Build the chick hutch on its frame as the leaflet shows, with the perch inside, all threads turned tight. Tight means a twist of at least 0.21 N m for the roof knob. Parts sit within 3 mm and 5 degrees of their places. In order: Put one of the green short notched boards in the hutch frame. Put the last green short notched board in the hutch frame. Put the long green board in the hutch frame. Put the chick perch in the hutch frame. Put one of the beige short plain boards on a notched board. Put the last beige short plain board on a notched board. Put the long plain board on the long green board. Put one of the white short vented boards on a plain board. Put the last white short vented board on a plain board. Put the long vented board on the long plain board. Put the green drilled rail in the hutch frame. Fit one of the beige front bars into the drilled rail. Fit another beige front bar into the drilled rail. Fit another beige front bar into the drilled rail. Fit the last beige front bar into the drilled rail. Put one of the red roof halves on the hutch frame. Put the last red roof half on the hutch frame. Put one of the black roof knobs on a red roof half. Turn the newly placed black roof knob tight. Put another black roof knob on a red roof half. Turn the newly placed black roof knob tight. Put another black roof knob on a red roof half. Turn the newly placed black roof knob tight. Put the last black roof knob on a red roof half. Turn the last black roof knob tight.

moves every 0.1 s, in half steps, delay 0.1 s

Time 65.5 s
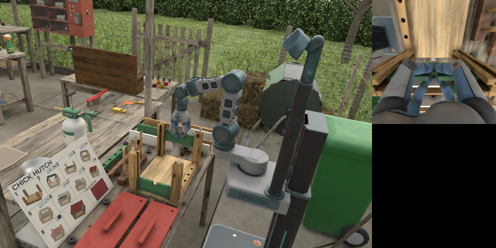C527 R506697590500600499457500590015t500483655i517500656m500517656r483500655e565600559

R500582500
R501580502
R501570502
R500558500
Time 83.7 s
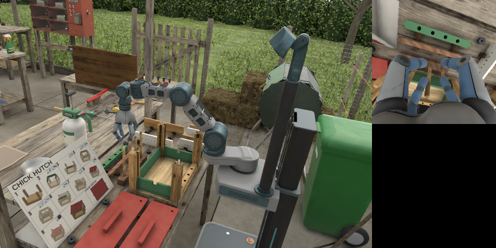C527 R435694573500600500581500558051t500465657i535500658m500535657r465500657e504620556

R500524500500536500500
R500512500500518500500
R500504500500506500500
hold
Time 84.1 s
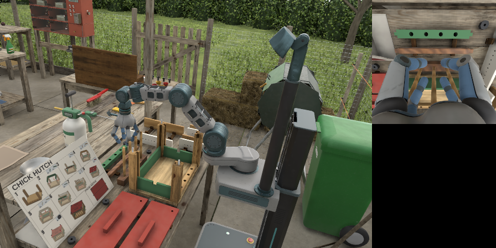C527 R434697573500600500590500543051t500465657i535500658m500535657r465500657e504621556

hold
R500498500
hold
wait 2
R496520502
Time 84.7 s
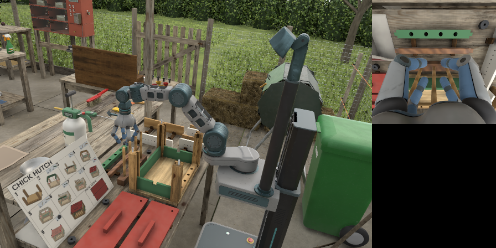C527 R434697573500600500590500543051t500465657i535500658m500535657r465500657e504621556

R493544503
R486572504
R481588506
R483588505
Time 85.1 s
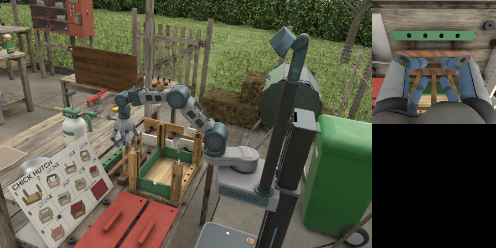C527 R433706574500600500590500543051t500465657i535500658m500535657r465500657e501624557

R489580505
R495570502
R497562499
R499548498
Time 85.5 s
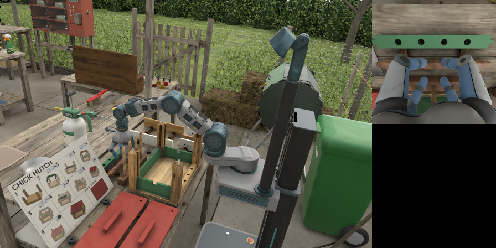C527 R430724575501600500590500543051t500465657i535500658m500535657r465500657e495633558

R500536500
R500518500
R500506500
hold
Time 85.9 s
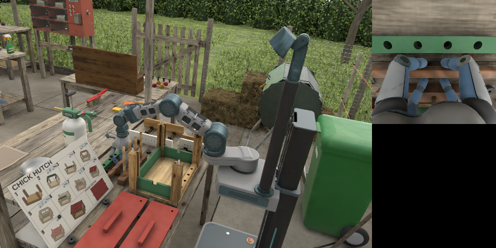C527 R430732575500600500590500543051t500465657i535500658m500535657r465500657e493636559

hold
Rt500511500i488500500m500488500r511500500
Rr512500500
Rt500511500i489500500m500489500r511500500
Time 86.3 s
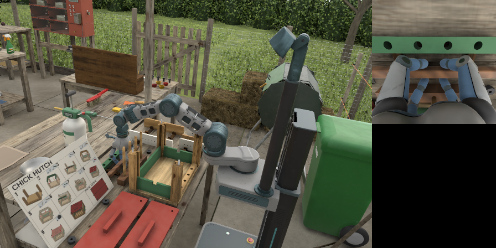C527 R430732575500600500590500543040t500470657i530500658m500529658r470500658e493636559

Rt500504497i491500495m500491495r508500495
Rt500514492i476500486m500476486r523500487
Rt500523486i464500476m500464476r535500477
R500486500i464500477r535500478
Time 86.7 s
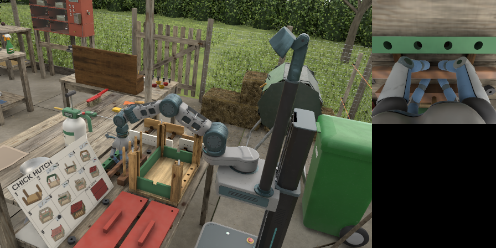C527 R430732575500600500590500543034t500474656i526500657m500526657r474500656e493636559

R500462500r534500479
R500430500
R500398500
R501380502
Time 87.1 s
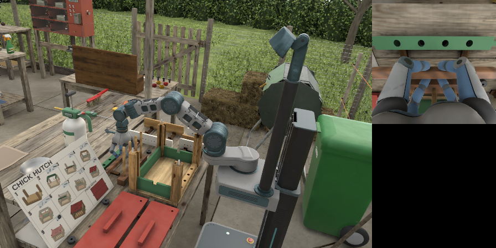C527 R430721575500600500590500543032t500474656i526500657m500526656r475500656e495633558

R501374502500500500500
R500372500502500504500
R502372499502500510500
R512374497503500512500
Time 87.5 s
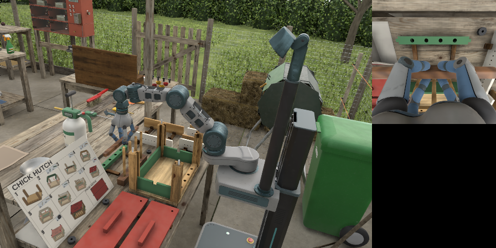C527 R430694575497600501590502543032t500474656i526500657m500526656r475500656e501624557

R525380493502500510500
R549400483
R582430472
R606460464499498494500
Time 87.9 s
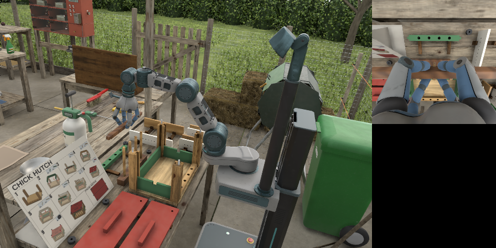C527 R438671572491600502590508544032t500474656i526500657m500526656r475500656e511614554

R617484459497498488500
R617500459496500486500
R617504459497500488500
R621506457499500492500
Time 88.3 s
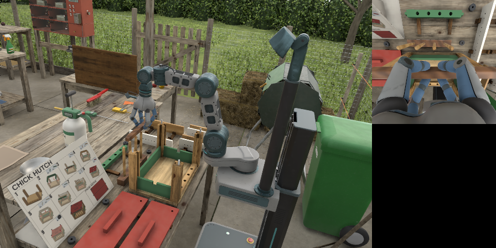C527 R463667563497600500590503544032t500474656i526500657m500526656r475500656e532603546

R621510457499500494500
R612518461
R593530468
R565546478
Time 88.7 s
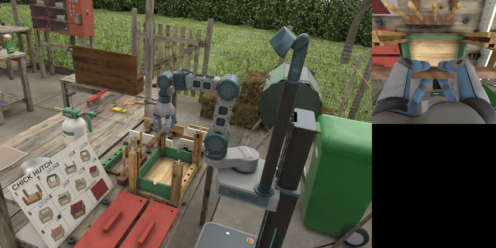C527 R487670555499600500590501544032t500474656i526500657m500526656r475500656e555600537

R531564491
R508574499
R500578500
R500576500
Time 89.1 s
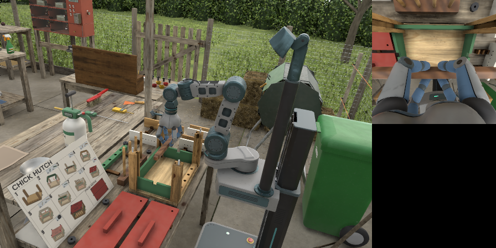C527 R493685553500600500590500544032t500474656i526500657m500526656r475500656e561601534

R500574500
R500574500
R500574500
R500568500
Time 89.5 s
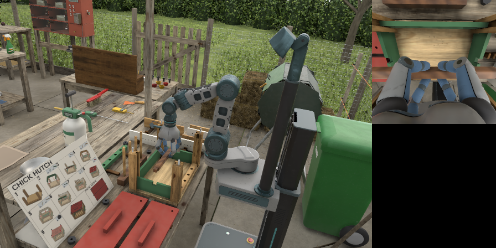C527 R493701553501600500590499544032t500474656i526500657m500526656r475500656e555600536

R500554500
R500534500
hold
hold
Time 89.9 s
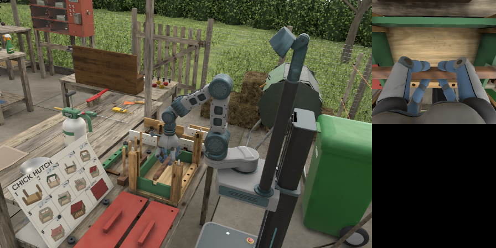C527 R493712552501600500590500544032t500474656i526500657m500526656r475500656e547601538

hold
R502500499
hold
Rt500520489m500465477
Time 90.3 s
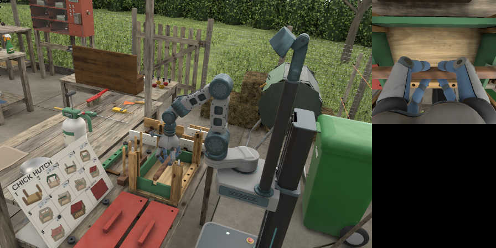C527 R494712552500600500590500544032t500474655i526500657m500525656r475500656e547601538

hold
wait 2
R500500500500502500500
R500504500
R500508500
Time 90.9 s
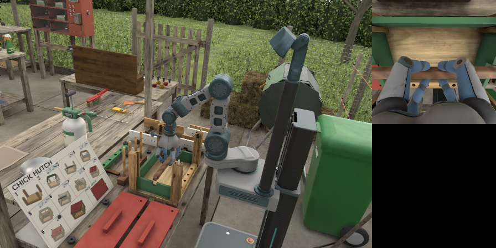C527 R493712552500600500590500543032t500474655i526500656m500525656r475500656e547601538

R500510500
R500510500
R500510500
R501510502
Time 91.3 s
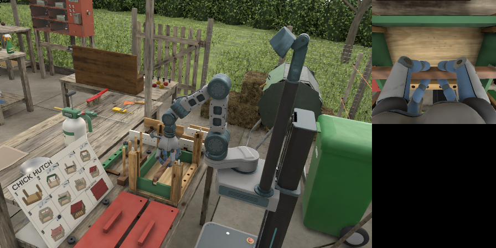C527 R493714552500600500590500543032t500474655i526500657m500525656r475500656e545601538

R501510502
R500510500
R500510500
R500510500
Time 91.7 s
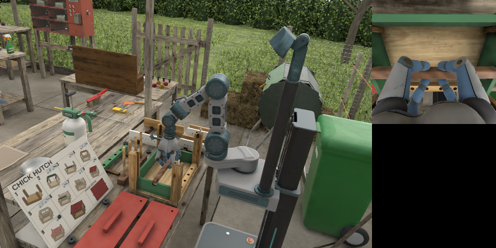C527 R494717552500600500590500543032t500474655i526500656m500525656r475500656e543601539

R500510500e489502494
R500512500e490502491
R500508500
hold
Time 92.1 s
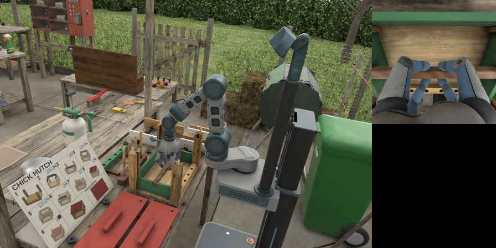C527 R493719552500600500590500543032t500474655i526500656m500525656r475500656e541602538

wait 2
Rt500514494i474500486m500474486r525500487
R500500500t500504499i492500497m500492497r508500497
Rt500499500i501500500m500501500r499500500e499500492
R500498500t500497500i503500500m500503500r497500500
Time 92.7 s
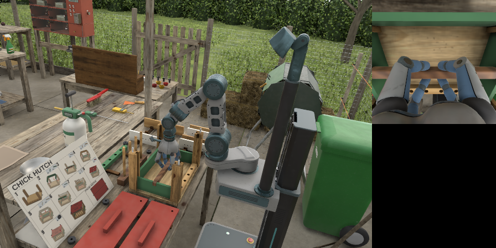C527 R493719552500600500590500543034t500473656i526500657m500526657r474500656e541601538

R502482499t500495500i506500500m500506500r494500500
R500462500t500490501i510500500m500510500r490500500
R500456500t500490501i510500500m500510500r490500500
R500464500t500495501i505500501m500506501r494500501
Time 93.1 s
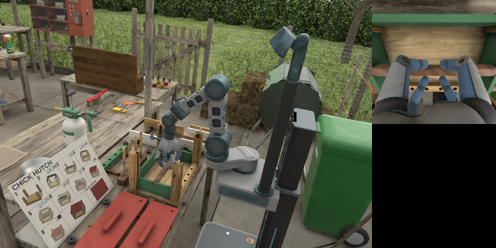C527 R494715553500600500590500543047t500467656i533500657m500533657r468500657e544601536

R500482500i502500500
hold
R500500500m500499500
hold
R502498504500498500500t500506500i495500500m500494500r505500500
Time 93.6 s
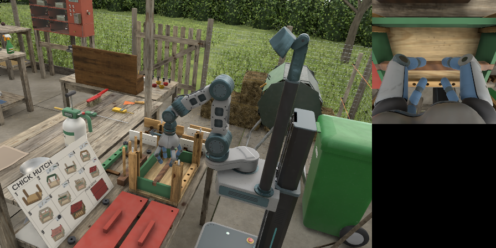C527 R493710552500600500590500543058t500462657i538500657m500538658r461500658e547601535

R510484517500490500500t500510500i490500500
R518468536500480500500t500505500i496500500m500495500r505500500
R529448561500466500500t500504500i496500500m500494500r505500500
R539432579500454500500t500502500i497500500r505500500
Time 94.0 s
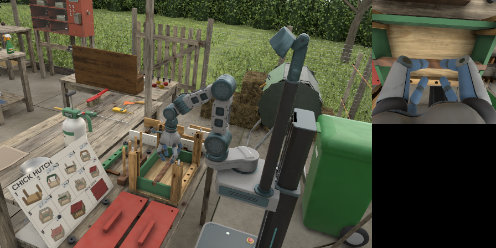C527 R495707556500600500586500550045t500469657i532500657m500533658r466500658e551600535

R545424587500448500500t500503499i495500499m500495498r505500498
R546422589499448498500t500511496i484500494m500485494r515500494
R546428593499448498500t500503499i495500498m500494498r506500498
R548438599501448497500t500506498i490500496m500488496r511500496
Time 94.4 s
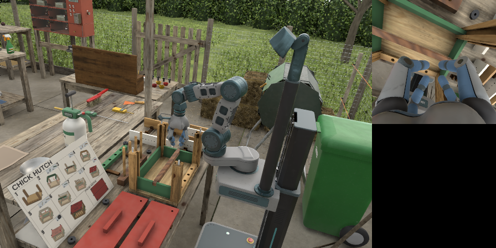C527 R505691574499600500563501578032t500474656i525500656m500525656r474500656e562602536

R553456605501442497500t500494502i508500503m500508503r493500503
R555478609499438498500
R555500614500440500500
R557516613502442499500t500498501
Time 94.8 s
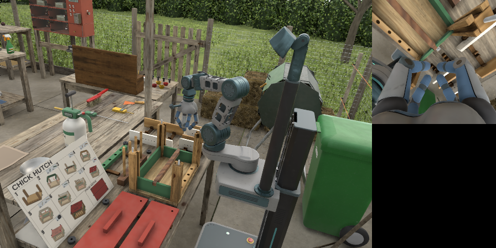C527 R516681596500600500525500597032t500473656i525500656m500524656r475500656e563603544

R556528611502446499500i501500501r499500501
R555534609502450499500
R553536605502452499500
R548534597502454499500
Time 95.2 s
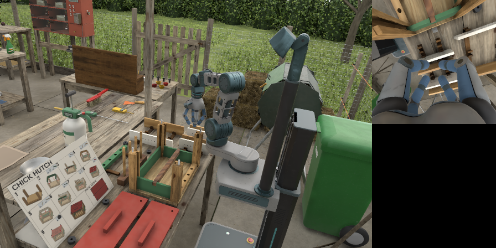C527 R530688623500600500480500598038t500471657i529500657m500528657r472500657e561601565

R537526573500464500500
R524518549500476500500
R510508522503488501500
hold
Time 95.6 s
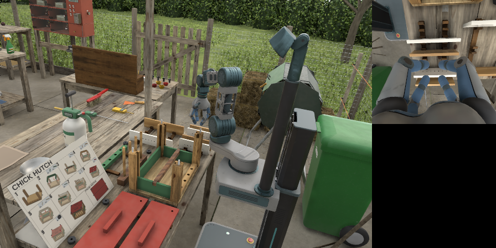C527 R537692637500600499458501591038t500471657i528500657m500528657r472500658e561600575

hold
hold
hold
R498518495
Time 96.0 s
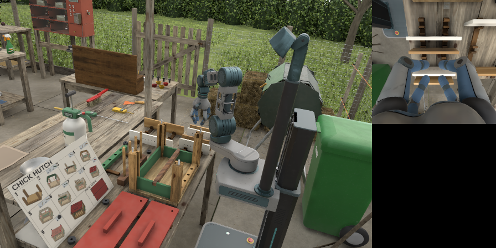C527 R537693638500600500457500590038t500471657i528500657m500528657r472500658e561600575

R496540491
R494564485
R494580481
R495578485
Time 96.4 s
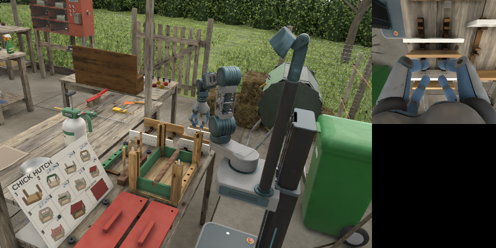C527 R536701636500600500457500590038t500471657i528500657m500528657r472500658e560600578

R495570489
R498562495
R498556496
R500544500
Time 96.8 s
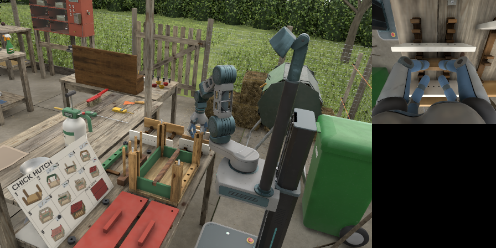C527 R535717633500600500457500590038t500471657i529500657m500528657r472500658e556601586

R500532500
R502518499
hold
hold
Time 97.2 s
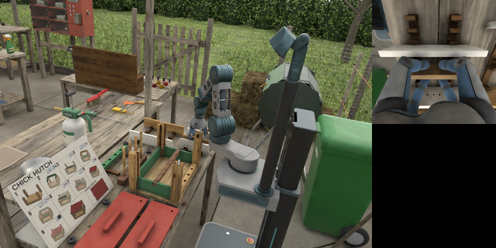C527 R535724633500600500457500590038t500471657i529500657m500528657r472500658e553603592

hold
Rt500506500i494500500m500495500r506500500
Rt500512500i488500500m500489500r512500500
Rt500512500i488500500m500489500r512500500
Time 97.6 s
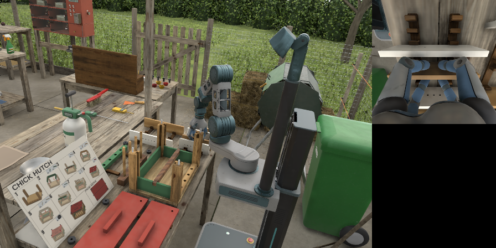C527 R535724633500600500457500590032t500475657i526500658m500526657r474500658e553603592

Rt500503499i495500498m500496499r505500498
Rt500509494i485500491m500485492r516500491
Rt500519488i472500481m500472482r529500481
R498496501t500524485i465500475m500465475r536500474
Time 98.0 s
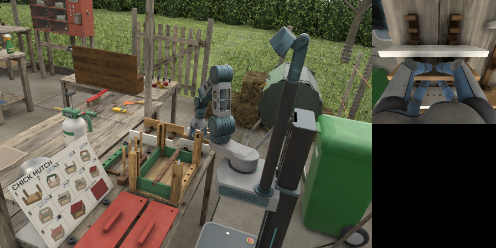C527 R535724633500600500457500590017t500482656i517500656m500518656r482500656e553603592

R499474498t500522487i467500477m500467477r535500476
R498448496r534500476
R494418487
R488396477
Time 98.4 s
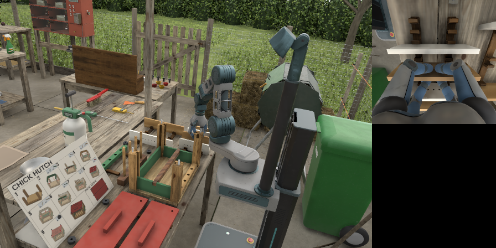C527 R535716633500600500457500590016t500483655i517500655m500518656r483500656e555602587

R486386469
R485382467
R485382467
R485382467
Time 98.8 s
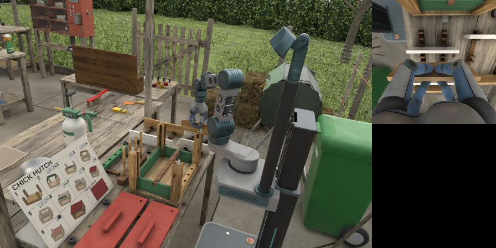C527 R532691626499600501457499590016t500483655i517500655m500518656r483500656e562601567

R485386467503500503500
R485390467510498507500
R486406464516498511500
R485424461519500513500
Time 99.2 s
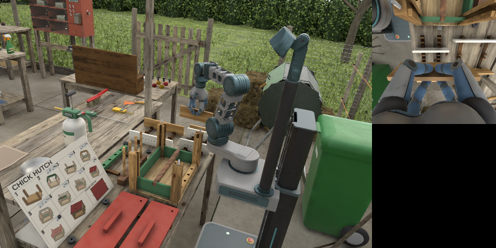C527 R528667619496600506456492590016t500483655i517500655m500518656r483500656e567603554

R476436445519500518500
R468444427517500519500
R460464410509500516500
R448482394502498514500
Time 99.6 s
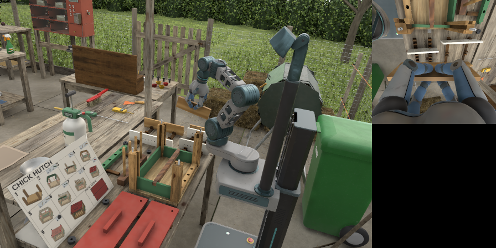C527 R523654606483596520459475587016t500483655i517500655m500518656r483500656e575610540

R446494388494498511500
R450498389491498509500
R448502387488498508500
R445502386487496506500
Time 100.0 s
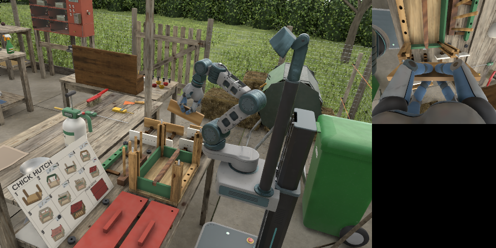C527 R512652582476596517460474588016t500483655i517500655m500518656r483500656e583614533

R446500388487496501500
R445500386486498498500
R444500385487498495500
R446502388488498492500
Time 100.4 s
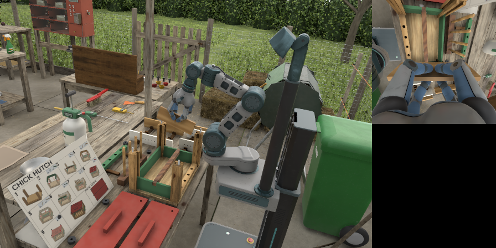C527 R500653557475597507458483589016t500483655i517500655m500518656r483500656e583610533

R445506386490498491500
R445512386491498489500
R447522390494498485500
R449532396494500481500
